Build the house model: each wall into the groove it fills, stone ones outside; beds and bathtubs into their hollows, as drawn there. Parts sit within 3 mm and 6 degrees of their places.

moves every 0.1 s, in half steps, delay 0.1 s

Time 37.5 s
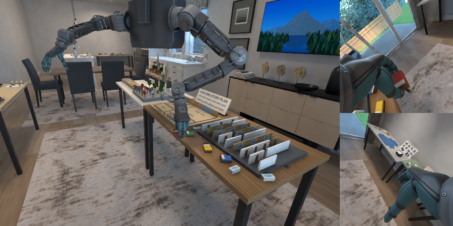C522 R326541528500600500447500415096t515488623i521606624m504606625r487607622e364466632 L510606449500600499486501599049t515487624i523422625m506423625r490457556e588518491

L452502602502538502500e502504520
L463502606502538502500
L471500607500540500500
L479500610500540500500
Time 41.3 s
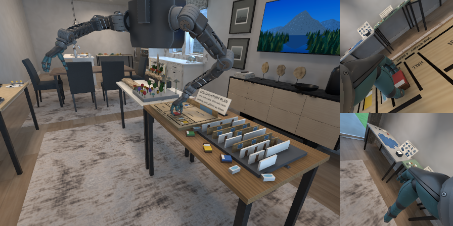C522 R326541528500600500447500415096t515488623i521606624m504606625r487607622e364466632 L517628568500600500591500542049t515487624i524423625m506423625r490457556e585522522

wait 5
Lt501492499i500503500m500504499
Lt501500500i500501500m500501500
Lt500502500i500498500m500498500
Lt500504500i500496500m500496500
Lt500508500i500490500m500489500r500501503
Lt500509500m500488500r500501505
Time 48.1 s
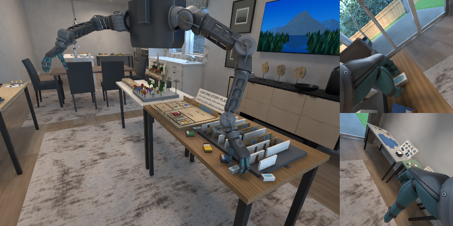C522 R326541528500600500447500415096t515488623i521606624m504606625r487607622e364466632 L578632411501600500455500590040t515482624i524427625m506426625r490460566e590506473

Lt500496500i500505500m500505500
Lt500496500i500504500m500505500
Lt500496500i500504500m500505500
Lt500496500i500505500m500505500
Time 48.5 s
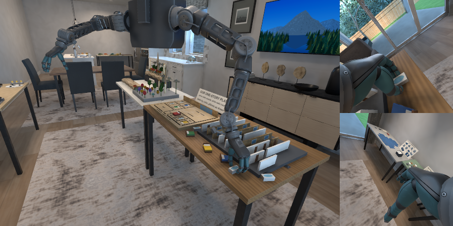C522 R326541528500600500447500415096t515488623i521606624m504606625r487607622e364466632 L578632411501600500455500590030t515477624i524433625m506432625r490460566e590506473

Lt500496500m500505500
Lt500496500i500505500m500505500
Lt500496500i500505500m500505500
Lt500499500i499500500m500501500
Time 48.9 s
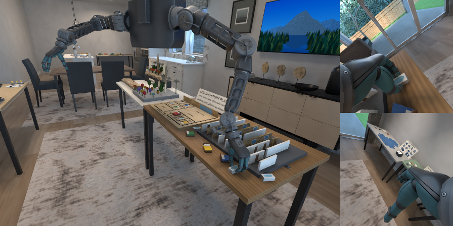C522 R326541528500600500447500415096t515488623i521606624m504606625r487607622e364466632 L578632411501600500455500590022t515474624i524437625m506437625r490460566e590506473

L500500500t500493499i499502499m500502499r500500499
Lt501488497i499504498m500504498r500500497
Lt501485496i499506498m500506497
Lr500500497
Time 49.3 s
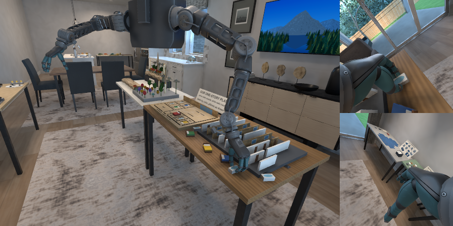C522 R326541528500600500447500415096t515488623i521606624m504606625r487607622e364466632 L578632411501600500455500590020t515473624i524438625m506438625r490459564e590506473

Lt501485496i499508498m500508497r500500497
L500498500t501486496
L500482500r500500497
L498460500m499508497r500499497
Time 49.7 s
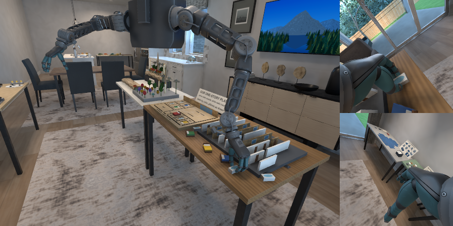C522 R326541528500600500447500415096t515488623i521606624m504606625r487607622e364466632 L578632411501600500455500590019t516472624i524438625m507438625r490459561e590506473

L496430502
L489410509r500499497
L472406524
L453416540502502500500
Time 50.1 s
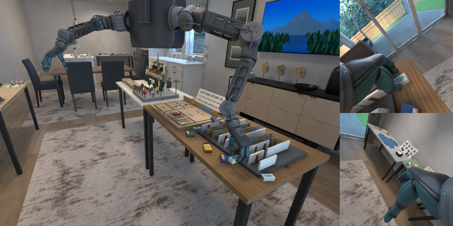C522 R327541528500600500447500415096t515488623i521606624m504606625r487607622e364466632 L576614413501600500455501589019t516472624i524438625m506438625r490458557e594485465

L435448560502506500500r500499499
L424476571500510500500
L416496579500516500500
L414500578500522500500
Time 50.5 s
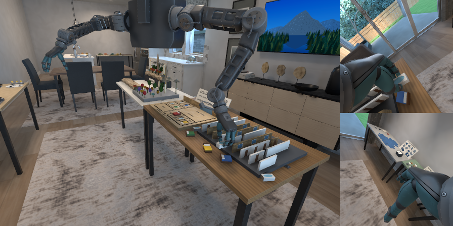C522 R326541528500600500447500415096t515488623i521606624m504606625r487607622e364466632 L560606427501600500462501592019t516472624i524438625m506438625r490457556e593479463

L416500575500528500500
L416500575500532502500
L416500575500538502500
L416500575500542500500
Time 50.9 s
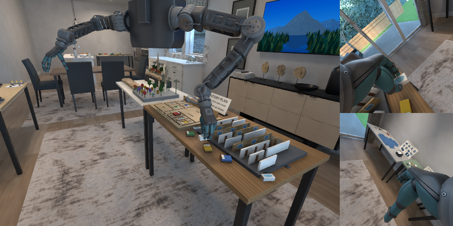C522 R326541528500600500447500415096t515488623i521606624m504606625r487607622e364466632 L544606441501600500480501598019t516472624i524438625m506438625r490457556e594485467

L416500575500544500500
L416500575500544500500
L416500575500542500500
L418500577500542502500e494546527
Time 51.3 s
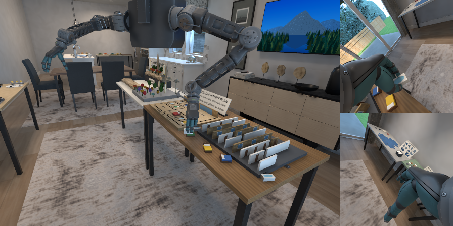C522 R326541528500600500447500415096t515488623i521606624m504606625r487607622e364466632 L524606459502600499516501599019t516472624i524438625m506438625r490457556e595497475

L420500579500544502500
L422500579500544500500
L425500585502544500500
L429500586502542502500
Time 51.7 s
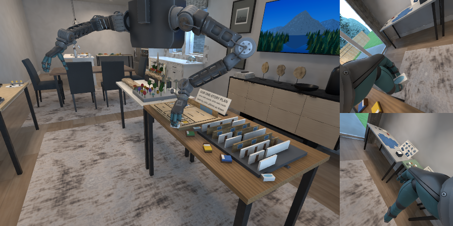C522 R326541528500600500447500415096t515488623i521606624m504606625r487607622e364466632 L507606476501600499547500588019t516472624i524438625m506438625r490457556e593507481

L435500590500542502500
L440500595500542500500
L444500599502544500500e480540524
L452500602502544500500e480536520
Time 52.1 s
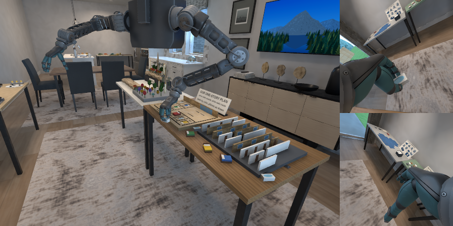C522 R326541528500600500447500415096t515488623i521606624m504606625r487607622e364466632 L493606496501600499572500569019t516472624i524438625m506438625r490457556e589516488

L461502604500544500500
L467502609502542500500
L475500610502542500500
L483500612502544500500
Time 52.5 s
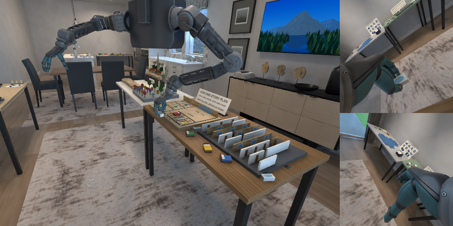C522 R326541528500600500447500415096t515488623i521606624m504606625r487607622e364466632 L486606519501600499590500543019t516472624i524438625m506438625r490457556e585523494

L494500613502544500500
L501500612500544500500e485518517
L509500612500544500500
L515502611502542500500
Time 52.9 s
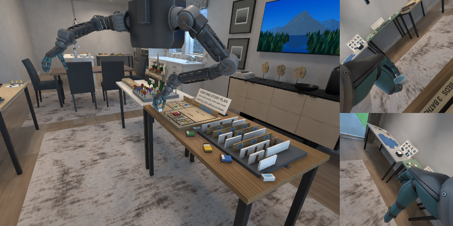C522 R326541528500600500447500415096t515488623i521606624m504606625r487607622e364466632 L485606540500600499599500515019t516472624i524438625m506438625r490457556e583526498

L523502610502542500500
L529500610502544500500
L535500607502544500500e487514513
L539500607502542500500e485514513
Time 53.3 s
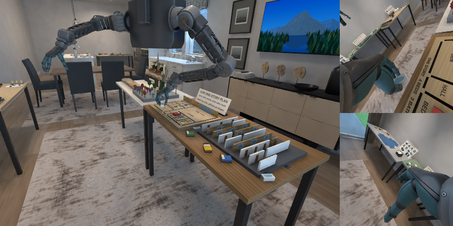C522 R326541528500600500447500415096t515488623i521606624m504606625r487607622e364466632 L491606567500600499598500479019t516472624i524438625m506438625r490457556e580530503

L543500605502542500500
L549500604502544500500
L551500602502544500500
L553498602502544498500
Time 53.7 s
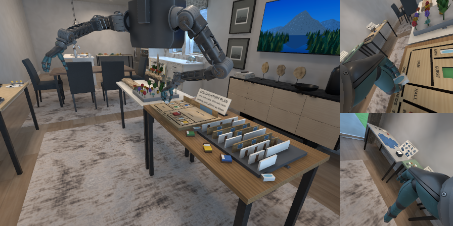C522 R326541528500600500447500415096t515488623i521606624m504606625r487607622e364466632 L501607589499600500586501450019t516472624i524438625m506438625r490457556e577532508

L551498602502544498500e472520526
L551500602500542500500e468522531
L551500600500542500500
L553498604502540498500
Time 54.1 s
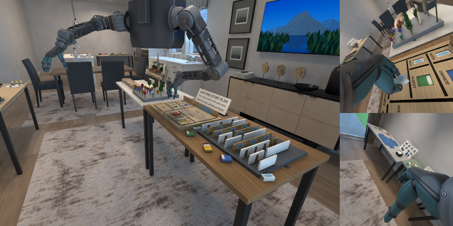C522 R326541528500600500447500415096t515488623i521606624m504606625r487607622e364466632 L511607607499600500569500428019t516472624i524438625m506438625r490457556e572535512

L553498604502536498500
L553500602502530498500
L553500602502522500500e474498566
L553502600502516500500e474492572
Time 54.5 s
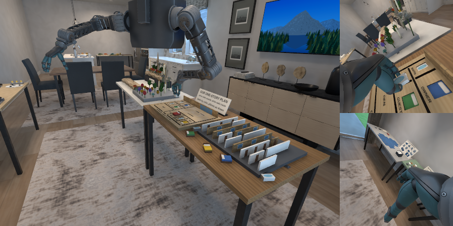C522 R326541528500600500447500415096t515488623i521606624m504606625r487607622e364466632 L523607632500600500548500412019t516472624i524438625m506438625r490457556e565537528

L550520594500510498500e470486577
L545544584500506498500
L529568560t500485496
L517580533
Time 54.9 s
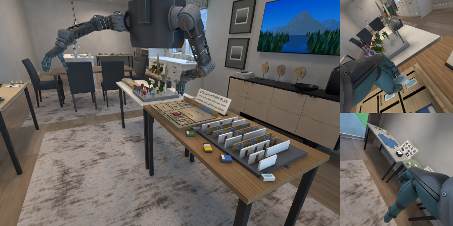C522 R327541528500600500447500415096t515488623i521606624m504606625r487607622e364466632 L532615649500600499543500410019t515472624i524438625m506438625r490457556e557534544

L507564511502500500500
L504538502
L502516500
hold
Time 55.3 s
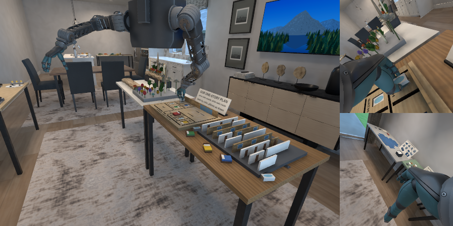C522 R326541528500600500447500415096t515488623i521606624m504606625r487607622e364466632 L533625650500600500543500410019t515472624i524438625m506438625r490457556e552534549

hold
hold
hold
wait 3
L500504500500498502500
